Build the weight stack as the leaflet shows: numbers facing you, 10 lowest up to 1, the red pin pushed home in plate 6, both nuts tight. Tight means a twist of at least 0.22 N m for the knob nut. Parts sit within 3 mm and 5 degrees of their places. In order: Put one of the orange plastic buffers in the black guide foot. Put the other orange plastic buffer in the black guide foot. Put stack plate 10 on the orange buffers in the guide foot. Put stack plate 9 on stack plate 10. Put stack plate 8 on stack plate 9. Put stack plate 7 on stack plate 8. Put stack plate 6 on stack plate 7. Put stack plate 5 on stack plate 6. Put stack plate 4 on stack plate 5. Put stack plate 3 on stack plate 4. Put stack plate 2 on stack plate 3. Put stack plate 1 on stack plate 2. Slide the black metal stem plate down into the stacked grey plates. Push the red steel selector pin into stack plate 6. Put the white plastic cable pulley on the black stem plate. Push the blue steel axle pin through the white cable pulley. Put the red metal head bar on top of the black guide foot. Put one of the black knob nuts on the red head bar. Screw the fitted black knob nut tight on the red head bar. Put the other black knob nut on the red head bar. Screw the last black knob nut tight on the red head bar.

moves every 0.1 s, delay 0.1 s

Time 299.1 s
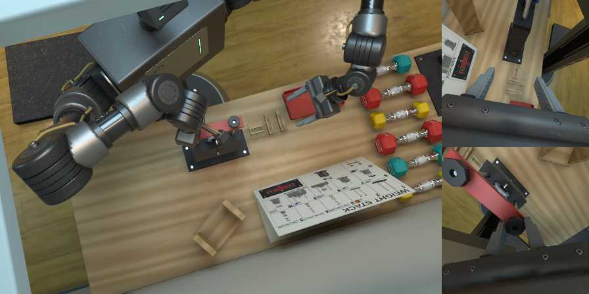C579 R482736305500600500465500406033e427655270 L553757326439577482470499596072e593689406

R501501498500555500500
R501501498500555500500e502500501
R500501498500555500500
R500501498500555500500
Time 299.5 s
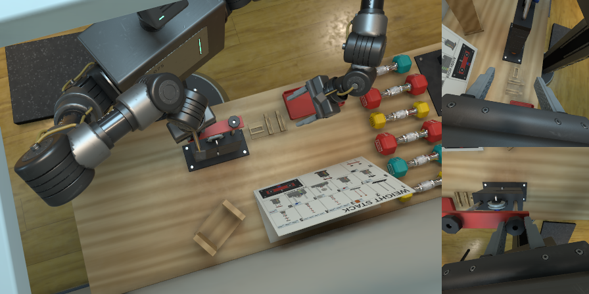C579 R482736305500600500409500458033e427656270 L553757326439577482470499596072e593689406

R500501498500556500500
R500501498500555500500e502501500
R500501498500555500500
R500501498500555500500
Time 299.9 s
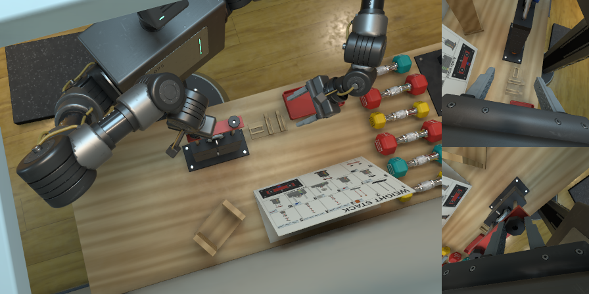C579 R482736305500600500406500534033e428656269 L553757326439577482470499596072e593689406

R499501498500555501500e501501500
R499501498500555500500
R499501498500555500500
R499501498500551501510
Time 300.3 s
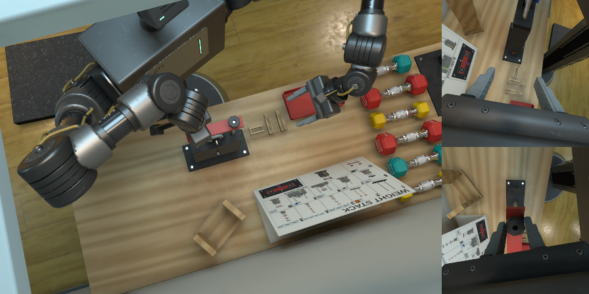C579 R482736305500600500456500590033e428657269 L553757326439577482470499596072e593689406

R499501498500534501508
R499501499500514500500e500498501
hold
R500500500500497500500
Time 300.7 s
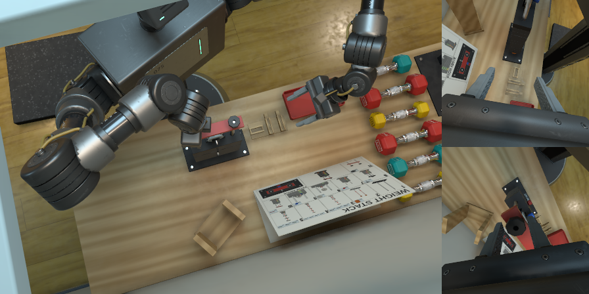C579 R482737304500600500504500600041e429657268 L553757326439577482470499596072e593689406

R500500500500478500500
R500500500500458500500
R500500500500446500500e498498503
R500500500500445500500
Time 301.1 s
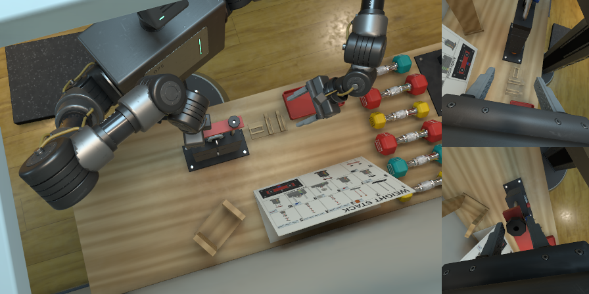C579 R482737304500600500475500597041e429657268 L553757326439577482471499596072e593689406

R499499500500445500500
R499499500500446500500
R500500500500445500500e498497503
R500501500500445500500
